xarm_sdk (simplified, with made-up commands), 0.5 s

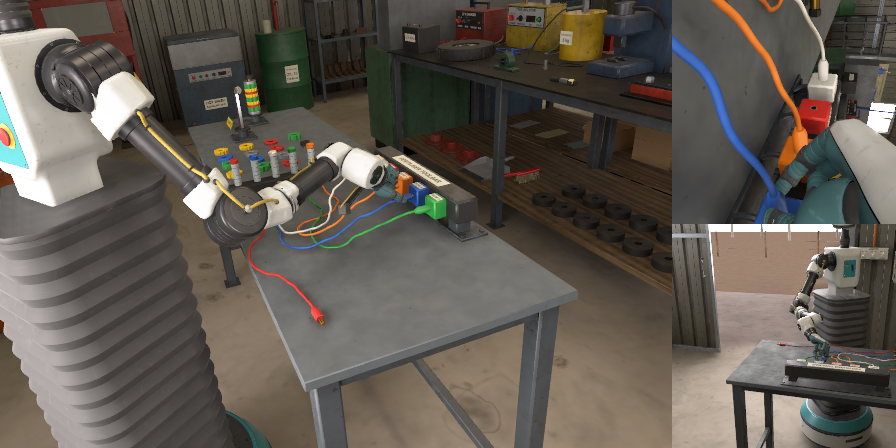R 571 -442 935, 62 -42 -66, 56 83 0, 3, tips 15 34 124, 16 60 125, 6 44 65, -9 41 57, -21 40 52. Base. Camera -476 -1048 1474, 70 55 -44, 58 -81 -9
arm.set_servo_cartesian([570.9, -441.6, 935.1, 179.8, 48.6, 146.0])
arm.set_gripper_position(26)
arm.move_thumb(15.5, 33.9, 123.7)
arm.move_index(16.2, 59.8, 125.1)
arm.move_middle(6.1, 44.1, 64.6)
arm.move_ring(-9.4, 41.1, 57.0)
arm.move_little(-21.2, 40.3, 52.0)
base.move(0.0, 0.0, 0.0)

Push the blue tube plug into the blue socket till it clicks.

arm.set_servo_cartesian([579.4, -451.3, 940.3, 179.8, 49.0, 148.4])
arm.set_gripper_position(0)
arm.move_thumb(19.7, 70.1, 105.7)
arm.move_index(22.5, 25.8, 105.7)
arm.move_middle(6.1, 45.1, 62.9)
arm.move_ring(-10.2, 42.8, 55.8)
arm.move_little(-21.3, 41.6, 50.7)
base.move(-0.2, 0.2, 0.0)
